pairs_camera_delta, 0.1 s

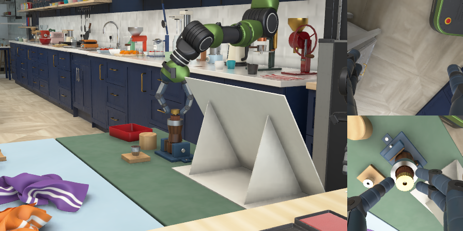R 6 -19 1491, 1 98 17, 99 2 -14, 31, tips 0 -25 145, 12 24 147, -12 23 146. L 494 127 1272, 0 98 18, 62 -14 77, 126, tips 0 75 145, 12 -74 147, -12 -74 147. Base. Camera 1204, 0 -98 -18

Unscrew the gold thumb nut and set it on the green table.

R: position x=-2 y=-2 z=-1 rotation rx=+0.4 ry=+35.8 rz=+7.1 grip=+1 thumb thumb_x=+0 thumb_y=-1 thumb_z=+0 index index_x=+0 index_y=+1 index_z=+0 middle middle_x=+0 middle_y=+0 middle_z=+0 | L: position x=+0 y=+0 z=+0 rotation rx=+0.0 ry=+0.0 rz=+0.0 | base forward=+0 left=+0 turn_left=+0.0
